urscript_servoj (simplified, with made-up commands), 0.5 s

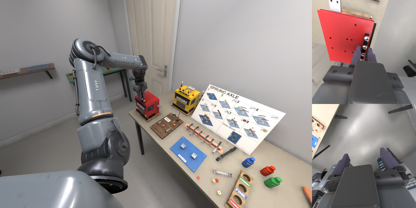R joints 163 -10 146 63 -45 115 106, 420 -375 629, 0 0 -100, 0 -100 0, 94. L joints 28 133 -67 90 -59 37 12, 110 757 202, 0 0 -100, -81 -59 0, 21. Torso joints 514. Base. Head 85 39. Camera 167 85 678, 7 77 -63, 100 -9 0
right: servoj([2.8535, -0.1803, 2.5438, 1.1067, -0.7908, 2.0093, 1.8514])
right: rq_move(0)
left: servoj([0.4931, 2.3266, -1.1662, 1.5764, -1.0343, 0.6417, 0.2139])
left: rq_move(197)
set_torso([0.514])
set_base([0.000, 0.000, 0.0000])
set_head([1.4841, 0.6857])

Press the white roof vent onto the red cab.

left: servoj([0.3926, 2.2957, -0.9194, 1.6272, -1.1163, 0.6312, 0.3644])
left: rq_move(132)
set_base([0.000, 0.000, 0.0002])
